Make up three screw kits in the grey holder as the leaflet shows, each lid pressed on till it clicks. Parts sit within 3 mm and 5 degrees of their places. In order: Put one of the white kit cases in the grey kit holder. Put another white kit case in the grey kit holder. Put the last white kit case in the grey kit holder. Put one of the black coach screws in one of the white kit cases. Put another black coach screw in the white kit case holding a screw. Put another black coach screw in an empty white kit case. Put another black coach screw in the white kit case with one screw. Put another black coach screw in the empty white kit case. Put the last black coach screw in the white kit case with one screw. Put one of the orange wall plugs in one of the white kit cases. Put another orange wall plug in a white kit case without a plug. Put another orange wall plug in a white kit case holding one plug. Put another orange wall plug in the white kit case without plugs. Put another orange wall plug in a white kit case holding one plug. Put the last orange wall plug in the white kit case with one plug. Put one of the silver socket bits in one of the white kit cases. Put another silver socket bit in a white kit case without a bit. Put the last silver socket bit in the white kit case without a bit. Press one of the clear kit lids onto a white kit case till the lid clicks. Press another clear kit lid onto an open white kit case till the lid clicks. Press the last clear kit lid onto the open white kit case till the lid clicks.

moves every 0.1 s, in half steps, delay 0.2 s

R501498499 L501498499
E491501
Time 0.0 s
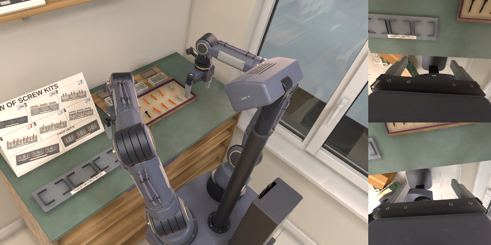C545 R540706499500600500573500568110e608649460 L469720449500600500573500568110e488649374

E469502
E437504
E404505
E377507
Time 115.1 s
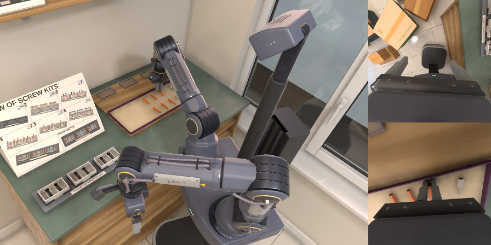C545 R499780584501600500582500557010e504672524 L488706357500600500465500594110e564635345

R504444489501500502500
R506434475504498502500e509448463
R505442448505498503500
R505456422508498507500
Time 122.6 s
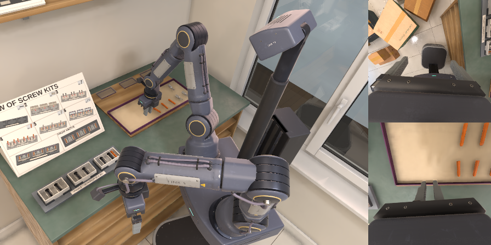C545 R490765524492599507566500575017e525639495 L488706357500600500465500594110e564635345

R561498594495500494500
R560498595496500495500
R561500600496498495500
R559508594
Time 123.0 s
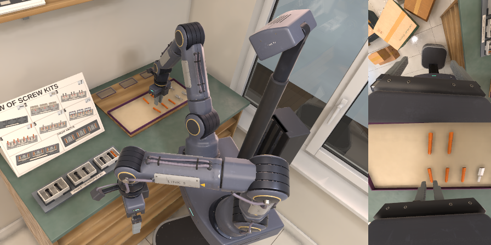C545 R502765545497600502566500575017e524642502 L488706357500600500465500594110e564635345

R554516588500500497500
R539522563500500497500
R523528536
R510520513500500500500
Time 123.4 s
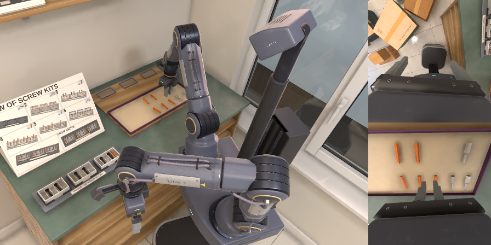C545 R513768565500600500565500576017e522649512 L488706357500600500465500594110e564635345

hold
hold
hold
hold
hold
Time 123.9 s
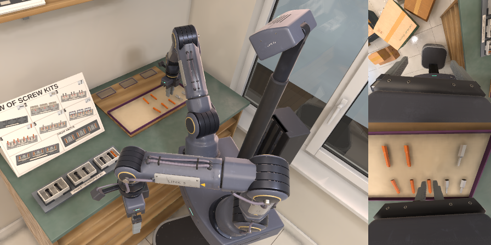C545 R515771567500600500565500576017e521653517 L488706357500600500465500594110e564635345

hold
R502498496
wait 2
R502510499
R500520500500498500500
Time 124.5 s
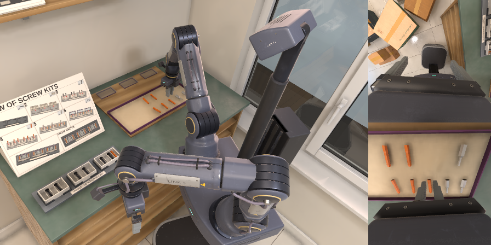C545 R514771567500600500565500576017e521653517 L488706357500600500465500594110e564635345

R500526500
R502526499
R503526498
R502520499
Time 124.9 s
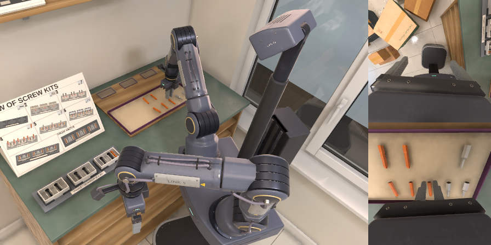C545 R514776567500600500564500577017e520655519 L488706357500600500465500594110e564635345

R502512499
R502502499
hold
R502498499500500500497
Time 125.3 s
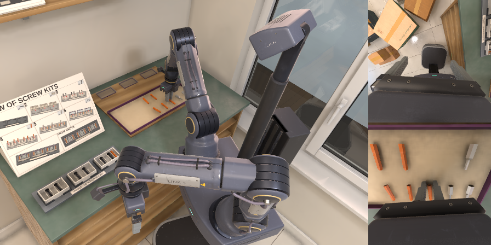C545 R514780567500600500564500577017e519658521 L488706357500600500465500594110e564635345

R502498499
hold
hold
R502498499501500502497
hold
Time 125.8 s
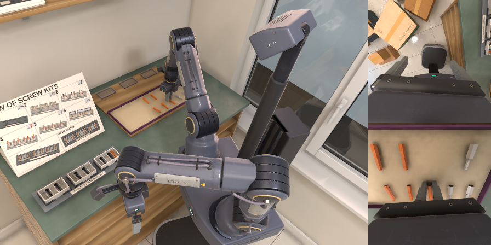C545 R514780567500600500564500577014e519658521 L488706357500600500465500594110e564635345

R502498499500500500497
hold
hold
hold
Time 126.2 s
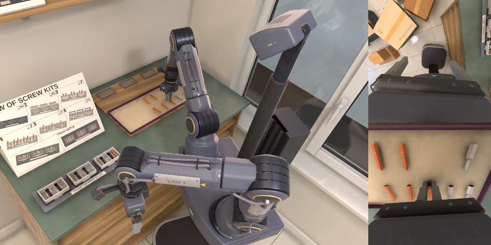C545 R514780567500600500564500577010e519658521 L488706357500600500465500594110e564635345

R503482498
R500464497
R494446489501500502500
R481438476502500503500
R463444453504500505500
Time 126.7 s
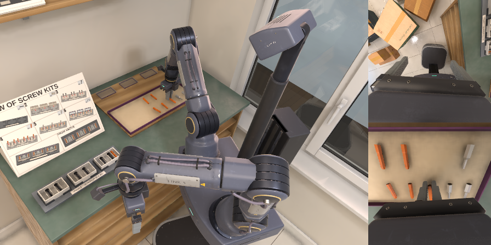C545 R514775567500600500564500577010e520654517 L488706357500600500465500594110e564635345

R445458434504502505500
R434474422505502506500
R431486419506500508500
R430492418506500508500
